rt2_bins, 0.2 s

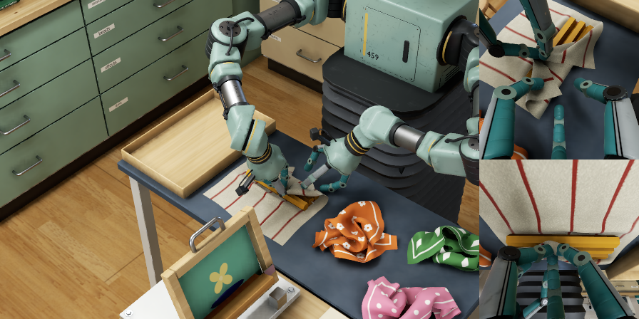R 474 -45 39, -42 0 -91, -45 -87 21, 9, tips 0 -18 140, 3 -7 146, -6 -10 146. L 411 12 36, 32 -52 -79, -53 -79 31, 54, tips 0 35 147, 30 -18 146, -30 -17 147. Base. Camera 1497 855 1324, -53 -53 -66, -68 73 -5

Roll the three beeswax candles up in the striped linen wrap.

0 128 128 128 128 128 128 179 128 128 128 128 128 128 128 128 128 130 124 128 128 128 128 158 128 128 128 128 128 128 128 128 128 128 128 128
